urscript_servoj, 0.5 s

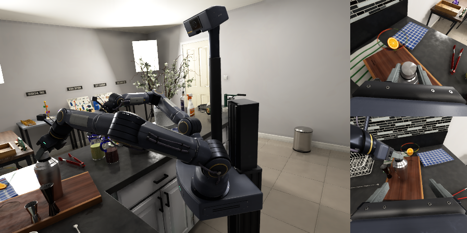R joints 48 46 86 96 106 -42 15, 605 -143 1198, 70 45 -56, 54 -84 0, 110. L joints -2 58 46 55 104 -50 32, 744 5 1161, 70 -21 -68, -28 -96 0, 43. Torso joints 579. Base. Camera 267 813 1466, -12 -96 -25, -99 14 -8
servoj([0.8426, 0.8115, 1.5025, 1.6709, 1.8431, -0.7400, 0.2693]) # right
rq_move(1) # right
servoj([-0.0379, 1.0185, 0.8045, 0.9557, 1.8086, -0.8772, 0.5504]) # left
rq_move(155) # left
set_torso([0.579])
set_base([0.000, 0.000, 0.0000])

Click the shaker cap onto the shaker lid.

servoj([0.8485, 0.8058, 1.5085, 1.6767, 1.8451, -0.7397, 0.2720]) # right
servoj([-0.0610, 1.0226, 0.8211, 0.8967, 1.8440, -0.9443, 0.4969]) # left
rq_move(177) # left
set_base([0.000, 0.000, 0.0002])
